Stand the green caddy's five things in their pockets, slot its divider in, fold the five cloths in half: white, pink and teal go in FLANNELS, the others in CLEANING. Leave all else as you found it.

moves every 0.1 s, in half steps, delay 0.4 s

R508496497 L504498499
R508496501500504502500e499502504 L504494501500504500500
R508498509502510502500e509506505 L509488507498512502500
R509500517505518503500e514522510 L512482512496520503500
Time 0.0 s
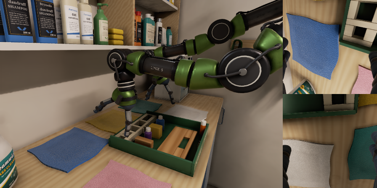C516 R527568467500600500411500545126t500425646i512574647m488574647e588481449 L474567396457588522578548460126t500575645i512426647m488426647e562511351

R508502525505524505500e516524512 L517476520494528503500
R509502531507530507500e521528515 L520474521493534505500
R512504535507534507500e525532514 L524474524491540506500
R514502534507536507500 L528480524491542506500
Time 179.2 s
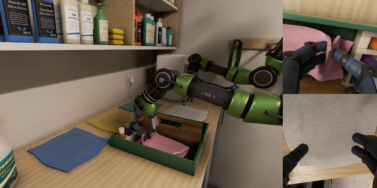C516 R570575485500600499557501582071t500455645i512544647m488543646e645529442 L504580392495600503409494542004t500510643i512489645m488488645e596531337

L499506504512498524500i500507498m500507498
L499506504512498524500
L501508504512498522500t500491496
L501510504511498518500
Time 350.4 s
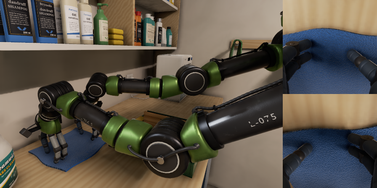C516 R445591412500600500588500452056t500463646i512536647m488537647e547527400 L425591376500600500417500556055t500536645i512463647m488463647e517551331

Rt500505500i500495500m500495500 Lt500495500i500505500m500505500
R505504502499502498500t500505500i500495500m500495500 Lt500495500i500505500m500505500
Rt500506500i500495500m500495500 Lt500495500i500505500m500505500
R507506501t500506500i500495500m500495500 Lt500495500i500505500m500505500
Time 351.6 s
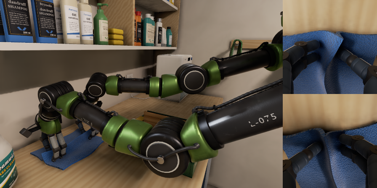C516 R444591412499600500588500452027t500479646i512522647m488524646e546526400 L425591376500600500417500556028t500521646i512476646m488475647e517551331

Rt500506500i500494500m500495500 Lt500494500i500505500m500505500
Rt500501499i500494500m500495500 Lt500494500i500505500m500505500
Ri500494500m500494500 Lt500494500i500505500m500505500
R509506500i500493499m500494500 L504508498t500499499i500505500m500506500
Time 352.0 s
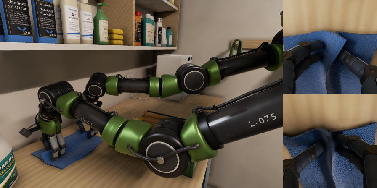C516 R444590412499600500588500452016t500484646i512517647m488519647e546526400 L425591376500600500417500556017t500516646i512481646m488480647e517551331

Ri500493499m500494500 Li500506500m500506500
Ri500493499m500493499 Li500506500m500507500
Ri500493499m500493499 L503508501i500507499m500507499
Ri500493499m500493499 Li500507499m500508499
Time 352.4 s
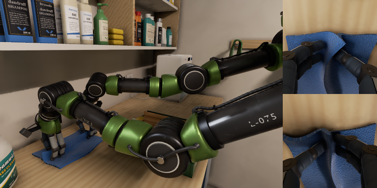C516 R445590411500600500588500452012t500484646i512513648m488515647e547526400 L425590376500600500417499556012t500513647i512485647m488483647e517551331

Ri500493499m500494499 L501506502i500507499m500507499
Rt500501500i500493499m500494499 Lm500507499
Ri500498499m500494500 Li500506499m500501499
Rt500501500m500494500 Li500506499
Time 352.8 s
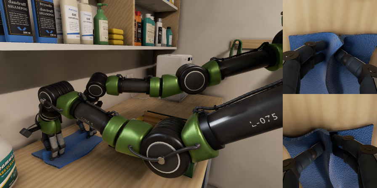C516 R445590411500600500588500452008t500484646i512509648m488510647e547526400 L425591376500600500417500556009t500514646i512489647m488487647e517551331

Rm500494500 Li500506499
Rt500506498i500493498m500495498 L502508499t500499500i500506500
Rt500511495i500489496m500492495 Lt500495498i500504498m500504499
Rt500515494i500486495m500489494 Lt500489496i500508496m500508497
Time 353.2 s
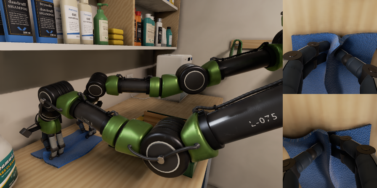C516 R445590411500600500588500452006t500483646i512507648m488506648e547526400 L425591376500600500417500556006t500514646i512493647m488489647e517551331

Ri500488495 L503506501t500485493i500511494m500511495
Rm500490495 Lt500486494m500510496
L504506500
hold
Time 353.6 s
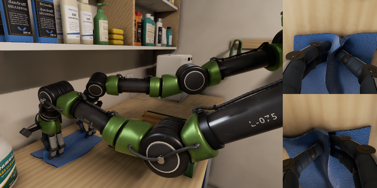C516 R445590411500600500588500452003t500484645i512504647m488504647e547526400 L425591376500600500417500556005t500514646i512495647m488490646e517551331

hold
L504508498
hold
R507506501
hold
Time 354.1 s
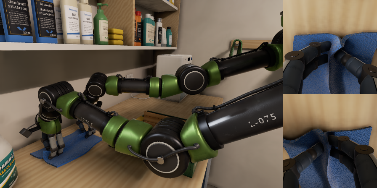C516 R445591412500600500588500452002t500484645i512503646m488504647e547526400 L425591376499600500417499556002t500513645i512495646m488493645e517551331

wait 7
R507500501 L504502498
R507488501e496474502 L504488498e498478501
R507468501e496454502 L504470498e498460501
R504448500e496436502 L504450500e496442502
R506440499e496436502 L504442500e496438502
R509446500e496438502 L504446500e496442502
R509464500e496454502 L503464501e496458502
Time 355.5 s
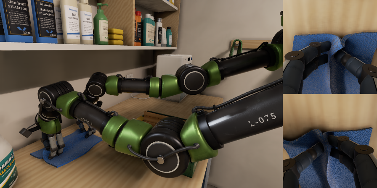C516 R444588412500600500588500452002t500485645i512503646m488504647e547524400 L425588376500600500417500556001t500513645i512495647m488493645e517549331

hold
L503496501
hold
hold
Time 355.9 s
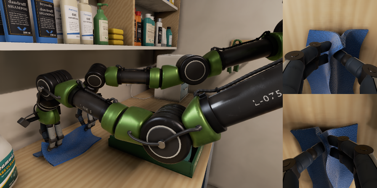C516 R445580411500600500588500452002t500485645i512503646m488504647e547515400 L425580376500600500417500556001t500513645i512495647m488494645e518540331

hold
R507494501502500504500 L504492500502500504500
R507490501503500505500 L504488500503500505500
R507486501504500509500 L506484499506502508500
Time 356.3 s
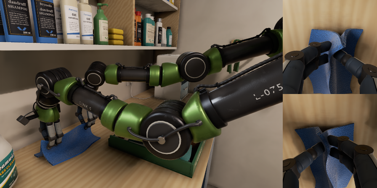C516 R444580412500600500588500452002t500485645i512503646m488504647e547515400 L425581376500600500417500556001t500513645i512495647m488494645e518540331

R509480500505500511500 L505480497507502510500
R511476499506500513500 L507476496508502512500
R513472498507500514500 L510472497509502513500
R513470498507500514500 L512470496509502513500
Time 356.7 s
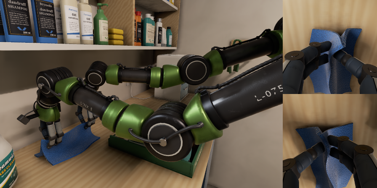C516 R445579412498600501588503452002t500485645i512503646m488504647e549519400 L425579376498600502417497556001t500513645i512495647m488494645e519541330

R514470497507500514500 L512470496509502513500
R513468496507500514500 L512468496509500513500
R517470494507500514500 L513468496509500513500
R520468495508500516500 L517468494509500513500
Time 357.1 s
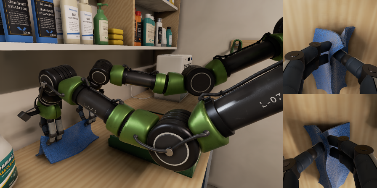C516 R446575411490599505587511452002t500484645i512503646m488504646e553529399 L426575376491599507419489557001t500513645i512495646m488494645e522546328

R522468496509500513500 L521468492509502513500
R524468495508500512500 L523468493508502512500
R526468494504502509500 L523466493506502508500
R528470493504502507500 L525470492503500505500
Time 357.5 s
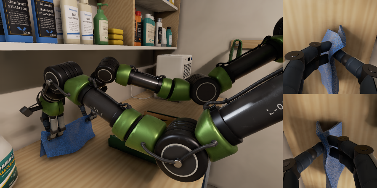C516 R448569410480598510585522453002t500484645i512503646m488504646e558537397 L428569375482598513420478556001t500513645i512495646m488494645e526550326

R528470493 L525470492502500504500
R530474492502502504500 L528474493502500504500
R530474492501504502500 L527474496
R532474493 L527474496501502502500
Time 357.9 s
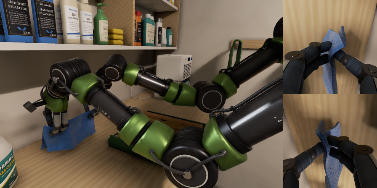C516 R452564409475596513584528453002t500484646i512503646m488504646e562542396 L432564374477596516422472556001t500513645i512495646m488494645e529554324

R532474493500506500500 L527474496
R532474493 L525474496
R532476493500506500500 L525474496499502498500
R533476495499506498500 L523474497
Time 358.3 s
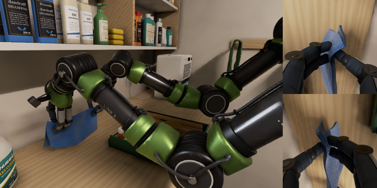C516 R456560408474596514583529452002t500484646i512503646m488504646e565545395 L436560373476596517423471556001t500513645i512495646m488494645e531555323

R531474496498508496500 L522476500498504496500
R529476495498508496500 L521476501
R527478496498508496500 L519478502496504497500
R522484496498506496500 L516482501
